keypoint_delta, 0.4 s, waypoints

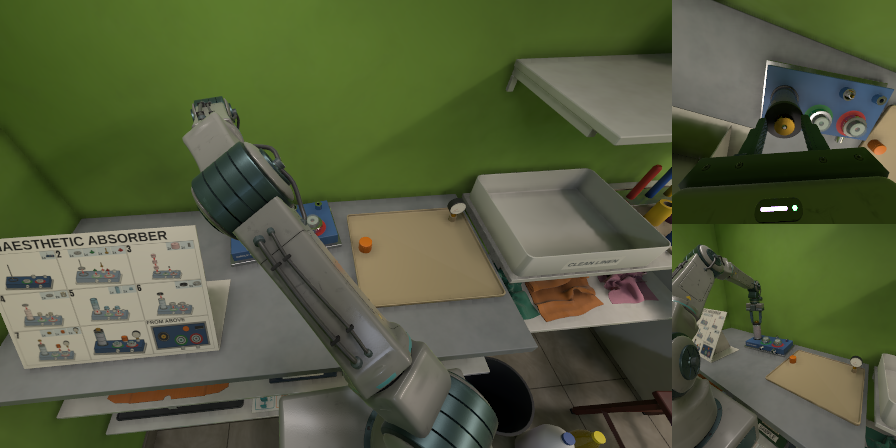R -256 543 603, 0 100 0, 88 1 48, 49. Base. Camera 723, 0 73 68, 100 0 0

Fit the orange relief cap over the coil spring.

R515476498501501498499501502 B500500500
